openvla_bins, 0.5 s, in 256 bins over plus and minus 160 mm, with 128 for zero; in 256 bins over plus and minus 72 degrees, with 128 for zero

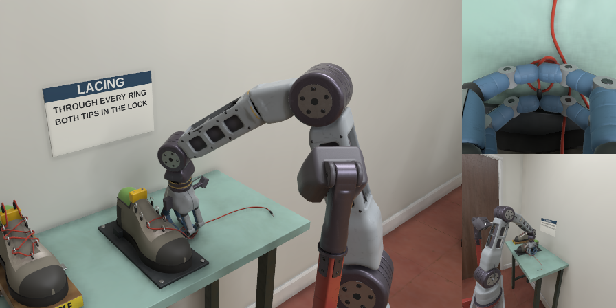R -127 207 1220, 0 85 53, 73 36 -58, 0, tips 18 -7 132, 18 6 132, -18 9 130, -18 -8 130. Base. Camera 697, 2 -91 -41

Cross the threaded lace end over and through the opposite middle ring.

128 117 123 128 128 128 0 128 130 127 128 126 126 128 125 126 128 132 125 128 128 128
